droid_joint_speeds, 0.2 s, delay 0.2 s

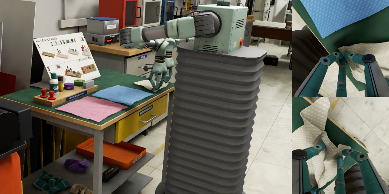R joints 60 47 -84 119 -149 104 31, 391 -210 823, 0 0 -100, -99 -15 0, 37, tips 0 -52 146, 12 7 147, -12 7 147. L joints 76 8 -106 110 -138 94 77, 351 -29 828, 0 0 -100, 100 0 0, 6, tips 0 20 144, 6 4 147, -4 5 147. Torso joints 403. Base. Camera -467 1701 1382, 44 -85 -31, -88 -47 6

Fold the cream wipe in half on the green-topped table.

[-0.04, -0.02, -0.01, -0.05, -0.02, -0.04, -0.01, 0.74, 0.000, 0.000, 0.000, 0.000, 0.000, 0.000, 0.000, 0.000, 0.000, 0.00, 0.00, 0.00, 0.00, 0.00, 0.00, 0.00, 0.84, 0.000, 0.000, 0.000, 0.000, 0.000, 0.000, 0.000, 0.000, 0.000, 0.000, 0.000, 0.000, 0.00]
